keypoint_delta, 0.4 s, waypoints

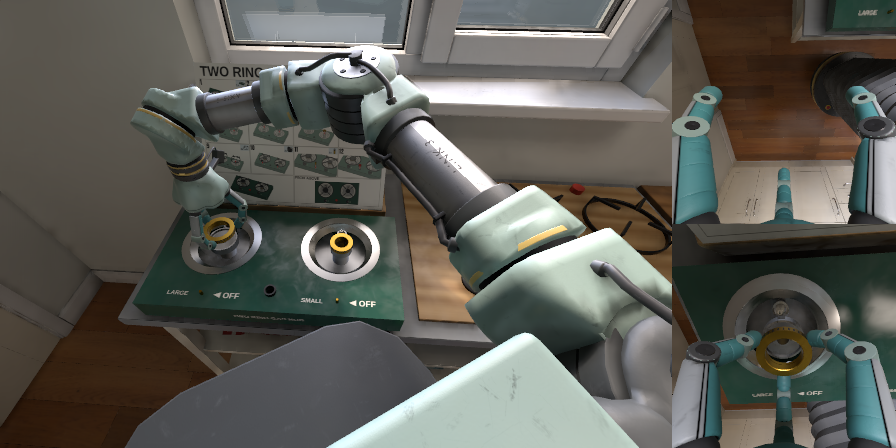R -241 458 388, 0 100 0, 80 0 -60, 59, tips 0 -37 146, 32 18 146, -33 19 146. L -501 275 119, 0 100 0, 90 0 43, 142, tips 0 82 147, 71 -41 147, -71 -41 147. Base. Head -25 49. Camera 561, 0 75 66, 100 0 0

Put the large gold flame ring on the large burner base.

R498523501513500492489500509t500510497i487492496m513491496 L500500500 B500500500
